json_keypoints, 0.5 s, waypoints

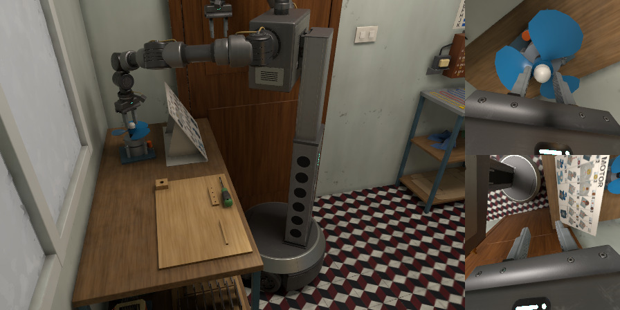R 312 46 533, 0 0 -100, 82 58 0, 48. L 662 302 166, 0 0 -100, 17 99 0, 41. Base. Camera -280 1459 842, 30 -80 -52, -94 -35 -2
{"right": {"points": [312.1, 45.8, 652.9, 284.1, 26.2, 533.0, 339.4, 65.1, 532.8]}, "left": {"points": [662.2, 301.2, 286.2, 667.4, 331.8, 166.3, 657.2, 271.4, 166.1]}, "base": [0.0, 0.0, 0.000]}

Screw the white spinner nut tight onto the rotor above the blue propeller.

{"right": {"points": [312.2, 45.9, 652.9, 284.2, 26.2, 533.0, 339.5, 65.1, 532.8]}, "left": {"points": [662.7, 301.6, 284.9, 660.8, 322.0, 164.9, 664.3, 281.9, 164.8]}, "base": [0.0, 0.0, -0.001]}
